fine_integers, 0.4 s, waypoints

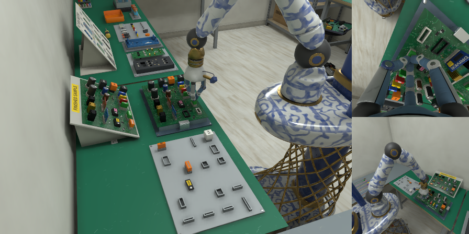R 440 -129 67, 2 0 -100, 98 17 2, 0, tips 0 -8 148, 8 4 146, -7 3 146. Base. Camera 632 792 697, -10 -78 -62, -99 14 -2
44001,-12906,6704,20092,23947,108,0,0,-760,14769,789,354,14639,-653,263,14648,0,0,0

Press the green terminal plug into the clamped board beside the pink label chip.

43801,-12844,6100,20153,24026,23,0,0,440,14169,-411,-245,13939,647,-437,13948,9,3,-2
